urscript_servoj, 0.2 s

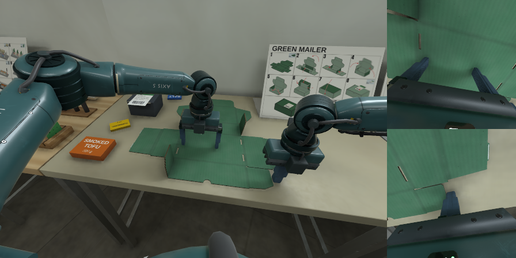R joints 117 44 -121 118 -78 71 -114, 395 -180 12, 0 0 -100, 1 -100 0, 0. L joints 102 17 -107 82 -76 79 -118, 499 49 15, 0 0 -100, 0 -100 0, 105. Torso joints 341. Base. Head 9 38. Camera 112 13 381, 78 12 -62, 15 -99 0
servoj([2.0388, 0.7705, -2.1177, 2.0510, -1.3574, 1.2429, -1.9954]) # right
rq_move(255) # right
servoj([1.7884, 0.2967, -1.8664, 1.4398, -1.3303, 1.3745, -2.0556]) # left
rq_move(11) # left
set_torso([0.341])
set_base([0.000, 0.000, 0.0000])
set_head([0.1509, 0.6698])

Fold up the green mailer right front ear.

servoj([2.0350, 0.7455, -2.1063, 2.0396, -1.3493, 1.2431, -1.9816]) # right
servoj([1.7675, 0.2900, -1.8800, 1.4301, -1.3415, 1.3588, -2.0604]) # left
set_torso([0.340])
set_base([0.000, 0.000, -0.0001])
